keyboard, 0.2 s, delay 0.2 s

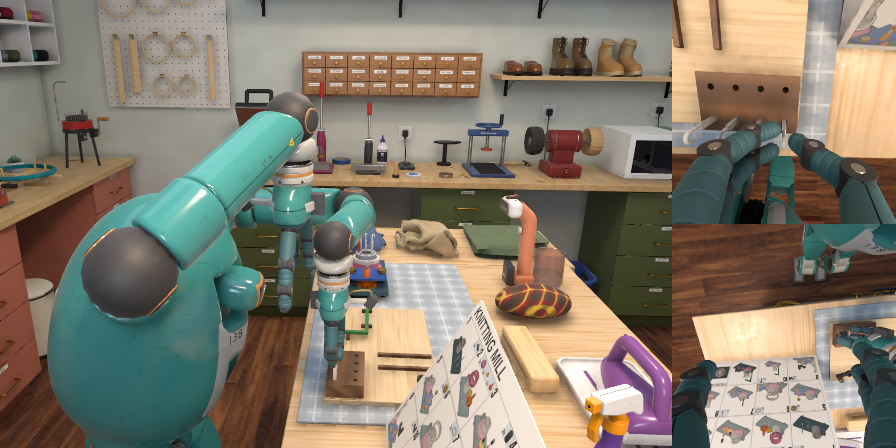R -59 322 741, 0 100 0, 10 0 100, 126, tips 0 -75 146, 12 74 147, -12 74 147. L 0 558 916, 1 100 0, -7 0 -100, 7, tips 0 13 145, 12 -11 147, -12 -12 147. Base. Camera 1540, 0 30 95, 100 -1 0

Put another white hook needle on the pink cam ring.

L> x7 thumb 0 -5 0 index 0 6 0 middle 0 5 0
